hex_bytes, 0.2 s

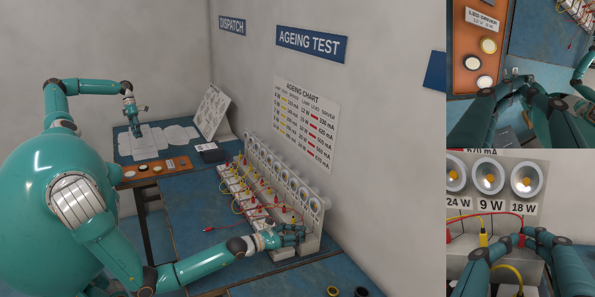R 238 736 819, 94 0 33, 33 -14 -93, 5, tips 0 -10 144, 12 12 146, -12 13 146. L -426 594 1351, 24 86 -45, 41 -51 -75, 0, tips 0 5 144, 12 -3 146, -12 -3 146. Base. Camera 824, -2 45 89, 100 3 0

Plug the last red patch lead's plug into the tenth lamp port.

7A98027FE8007FE80CFFF800800800800800800800800800800800800800800800FEF800800800800800800800800800800800800
